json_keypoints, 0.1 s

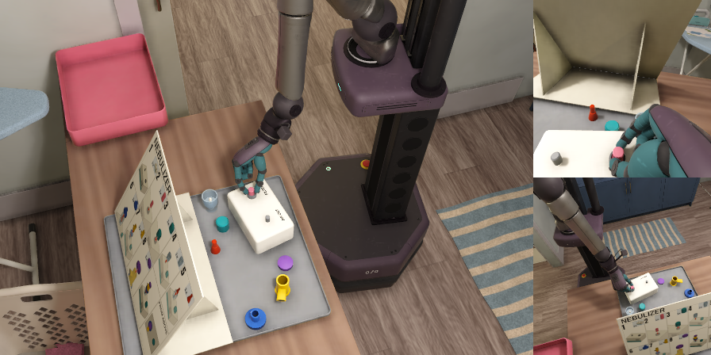R 426 318 103, -1 51 -86, 100 2 0, 4, tips 15 34 124, 15 61 125, 7 44 67, -10 42 60, -21 40 54. Base. Camera 488 1184 1345, -7 -58 -81, -99 13 -1
{"arm": {"points": [427.0, 256.9, 205.8, 413.9, 318.0, 102.6, 437.5, 318.6, 102.7], "thumb": [15.2, 33.7, 124.3], "index": [15.5, 61.0, 125.2], "middle": [6.7, 43.5, 66.8], "ring": [-9.7, 41.8, 59.8], "little": [-21.2, 40.2, 54.4]}, "base": [0.0, 0.0, 0.000]}

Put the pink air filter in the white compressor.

{"arm": {"points": [427.0, 257.1, 203.3, 415.8, 318.3, 100.2, 435.8, 318.8, 100.2], "thumb": [15.4, 37.5, 123.3], "index": [15.8, 57.0, 124.1], "middle": [6.7, 43.6, 67.1], "ring": [-9.8, 42.1, 59.3], "little": [-20.9, 40.1, 54.6]}, "base": [-0.2, 0.1, 0.000]}
